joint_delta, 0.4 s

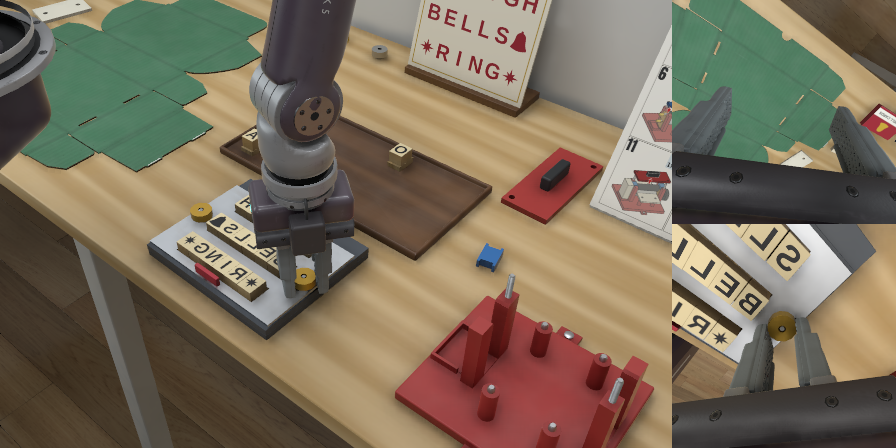R joints 45 47 46 101 -1 -14 108, 234 -361 836, 0 0 -100, 48 -88 0, 24. L joints 1 17 44 80 0 39 -1, 459 198 1052, 0 0 -100, 0 100 0, 94. Torso joints 844. Base. Camera -277 -563 1396, 71 23 -66, 30 -95 -1

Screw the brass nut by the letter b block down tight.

R498499499492508512241515 L500501500500500500500500 B500500500
